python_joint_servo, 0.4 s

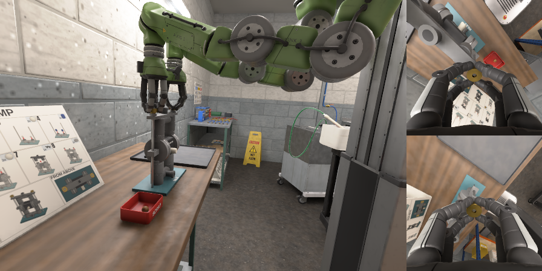R joints -5 10 74 30 115 154 -91, 575 -151 275, 0 0 -100, -85 -53 0, 1, tips 19 -9 146, 18 9 145, -18 9 146, -18 -8 145. L joints -18 19 69 23 122 145 92, 582 38 275, 0 0 -100, -67 75 0, 1, tips 19 8 145, 18 -9 145, -18 -8 145, -18 9 145. Torso joints 840. Base. Camera 334 649 318, 14 -97 -18, -99 -15 6
right.servo_j([-0.095, 0.181, 1.297, 0.532, 2.007, 2.681, -1.593])
right.gripper.move(0.001)
right.move_thumb(0.019, -0.009, 0.146)
right.move_index(0.018, 0.009, 0.145)
right.move_middle(-0.018, 0.009, 0.146)
right.move_ring(-0.018, -0.008, 0.145)
left.servo_j([-0.310, 0.340, 1.208, 0.400, 2.130, 2.533, 1.598])
left.gripper.move(0.001)
left.move_thumb(0.019, 0.008, 0.145)
left.move_index(0.018, -0.009, 0.145)
left.move_middle(-0.018, -0.008, 0.145)
left.move_ring(-0.018, 0.009, 0.145)
torso.move(0.840)
base.move(0.000, 0.000, 0.000)

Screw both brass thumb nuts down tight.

right.servo_j([-0.094, 0.214, 1.188, 0.666, 1.816, 2.891, -0.903])
right.gripper.move(0.000)
right.move_thumb(0.019, -0.003, 0.144)
right.move_index(0.018, 0.003, 0.142)
right.move_middle(-0.018, 0.001, 0.142)
right.move_ring(-0.018, -0.001, 0.142)
left.servo_j([-0.309, 0.353, 1.304, 0.246, 2.199, 2.444, 0.776])
left.gripper.move(0.000)
left.move_thumb(0.018, 0.003, 0.142)
left.move_index(0.018, 0.001, 0.140)
left.move_middle(-0.018, 0.001, 0.141)
left.move_ring(-0.018, -0.002, 0.141)
torso.move(0.836)
